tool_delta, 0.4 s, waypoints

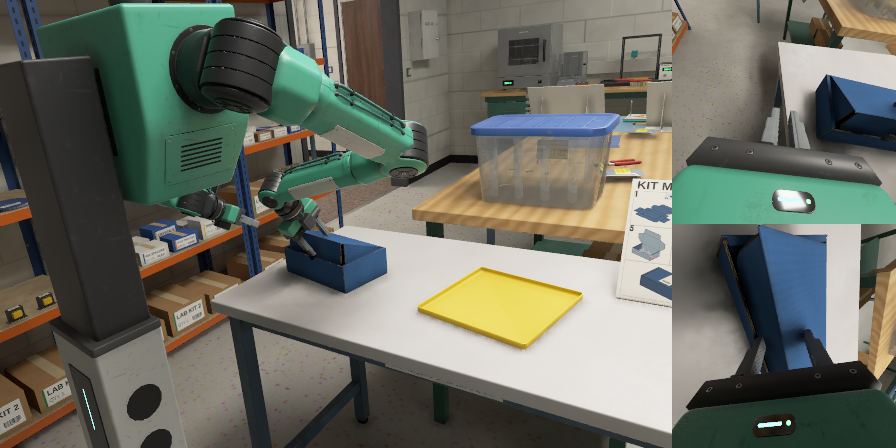R -94 478 1311, 41 83 37, 61 -56 57, 58. L -291 452 1448, 61 56 56, 69 -2 -72, 14. Base. Camera 590, -3 31 95, 100 9 0

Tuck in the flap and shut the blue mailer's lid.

R500492505534500500499 L500500500500500500500 B500500500
